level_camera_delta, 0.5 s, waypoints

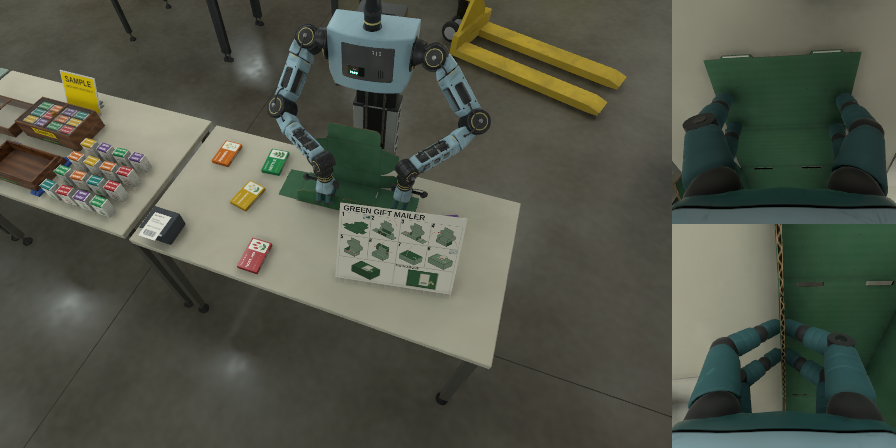R -93 1339 1023, 0 100 0, 32 0 95, 0, tips 19 -9 126, 19 4 125, -19 5 125, -19 -9 127. L 207 1371 1001, 0 100 1, -37 1 -93, 108, tips 19 62 132, 19 -62 132, -19 -59 133, -19 63 131. Base. Camera 2190, -4 83 56, 100 4 0

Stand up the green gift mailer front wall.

R501505502501500500500t500511494i500481488m500482488r500523486 L499497461504496513467t500481500i500522499m500520498r500477500 B500500500
